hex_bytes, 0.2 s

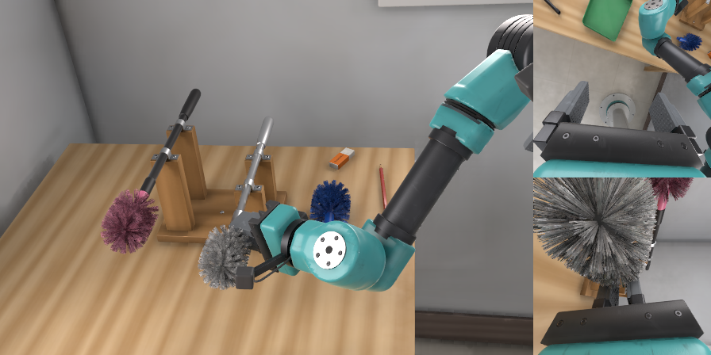R -99 656 780, -76 20 62, -22 -97 4, 15. L 259 431 559, -44 90 9, 6 -7 100, 94. Camera 1575, -6 59 81, 100 10 0

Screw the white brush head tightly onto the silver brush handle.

8047F27FB7AE80683DBCF8007FF800800800800000
